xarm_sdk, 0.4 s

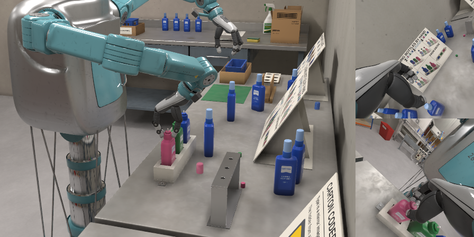R 371 -127 146, 0 0 -100, -100 -3 0, 20, tips 14 28 124, 21 63 125, 4 62 125. L 455 382 308, 0 0 -100, -97 26 0, 48, tips 15 -15 124, 21 -78 125, 4 -78 125. Base. Camera 761 -1314 649, -27 90 -34, 96 29 -1
right.set_servo_cartesian([371.3, -126.6, 145.5, 180.0, -0.2, -88.4])
right.set_gripper_position(174)
right.move_thumb(14.4, 27.9, 123.9)
right.move_index(21.1, 63.1, 125.3)
right.move_middle(3.6, 62.1, 124.9)
left.set_servo_cartesian([454.6, 382.0, 308.2, -179.9, -0.2, -104.9])
left.set_gripper_position(425)
left.move_thumb(14.9, -15.2, 124.3)
left.move_index(21.1, -78.1, 125.4)
left.move_middle(4.3, -78.3, 125.0)
base.move(0.0, 0.0, 0.0)

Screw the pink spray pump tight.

right.set_servo_cartesian([371.8, -127.1, 145.4, 180.2, -0.4, -137.3])
right.set_gripper_position(40)
right.move_thumb(16.8, 45.9, 119.0)
right.move_index(20.1, 50.8, 121.2)
right.move_middle(4.5, 55.9, 122.8)
left.set_servo_cartesian([454.5, 381.6, 308.4, -179.9, -0.2, -104.9])
